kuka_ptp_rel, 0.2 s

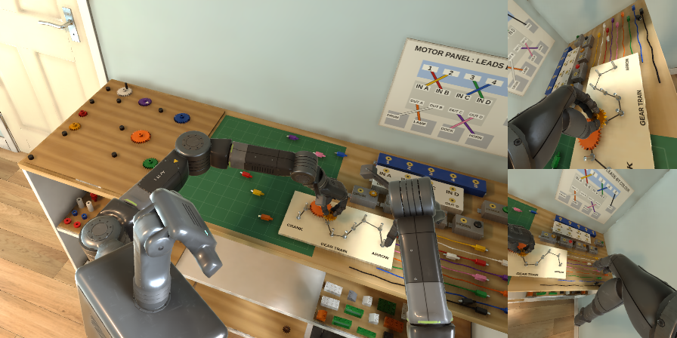R joints 122 42 -73 88 -101 97 -136, 565 -217 324, 0 0 -100, 100 0 0, 96, tips 15 -12 123, 21 106 124, 4 106 125, -13 107 122, -28 104 102. L joints 104 20 -94 72 79 -54 27, 658 22 71, 0 0 -100, -86 51 0, 9, tips 15 -35 124, 24 -60 125, 6 -59 125, -10 -43 58, -22 -41 52. Torso joints 182. Base. Camera -67 -378 1058, 48 50 -72, 75 -67 4

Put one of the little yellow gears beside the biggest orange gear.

L: PTP_REL {A1 -0.10, A2 0.02, A3 0.10, A4 0.02, A5 0.26, A6 0.01, A7 -0.62}
L: GRIP(0.0)
